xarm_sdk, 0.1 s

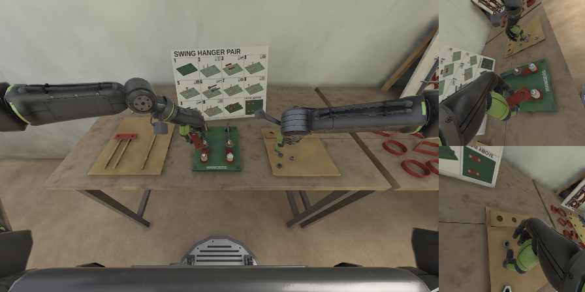R 472 -241 20, -1 0 -100, 82 -58 -1, 15, tips 17 25 106, 17 68 107, 7 43 75, -10 40 66, -22 39 59. L 451 81 81, 4 -2 -100, -42 91 -3, 13, tips 15 -28 124, 15 -65 125, 6 -45 62, -10 -43 56, -22 -42 51. Base. Head 0 50. Camera 99 0 462, 64 0 -77, 0 -100 0
right.set_servo_cartesian([472.2, -240.6, 20.3, -179.7, 0.4, 54.7])
right.set_gripper_position(136)
right.move_thumb(17.2, 25.3, 106.2)
right.move_index(17.2, 68.2, 107.3)
right.move_middle(6.6, 43.2, 74.5)
right.move_ring(-9.7, 39.9, 66.2)
right.move_little(-21.6, 39.3, 59.1)
left.set_servo_cartesian([450.9, 81.3, 81.5, -178.1, 1.4, -155.2])
left.set_gripper_position(112)
left.move_thumb(14.9, -27.5, 123.9)
left.move_index(15.0, -65.3, 124.9)
left.move_middle(6.2, -45.0, 62.3)
left.move_ring(-10.0, -43.0, 55.9)
left.move_little(-21.8, -41.7, 50.7)
base.move(0.0, 0.0, 0.0)
head.move(0.0, 49.9)

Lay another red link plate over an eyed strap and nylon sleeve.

right.set_servo_cartesian([472.3, -240.6, 20.3, -179.7, 0.4, 54.7])
right.set_gripper_position(135)
right.move_thumb(17.1, 25.9, 106.0)
right.move_index(17.0, 67.4, 107.7)
right.move_middle(6.6, 43.2, 74.6)
right.move_ring(-9.8, 39.9, 65.6)
right.move_little(-21.3, 39.6, 58.7)
left.set_servo_cartesian([446.0, 28.0, 81.5, -178.0, 1.6, -166.2])
left.set_gripper_position(0)
left.move_thumb(15.9, -41.2, 120.3)
left.move_index(16.4, -53.2, 121.1)
left.move_middle(6.2, -44.3, 62.8)
left.move_ring(-10.1, -43.2, 55.8)
left.move_little(-21.2, -41.3, 51.0)
base.move(-0.1, 0.1, 0.0)
